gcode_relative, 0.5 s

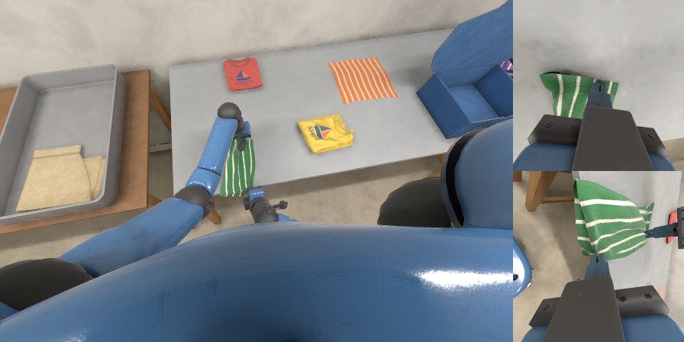R 344 -41 816, 69 11 -72, 72 -4 69, 2. L 572 -53 820, 11 -17 -98, -15 -98 16, 2. Base. Camera 88 -12 1594, 39 -8 -92, -20 -98 0

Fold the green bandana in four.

T1 G91 G1 X-0.1 Y-1.0 Z-0.4 A0.0 B0.0 C0.0 S3.8
T2 G91 G1 X-1.4 Y-4.3 Z0.6 A1.7 B0.5 C0.1 S3.7
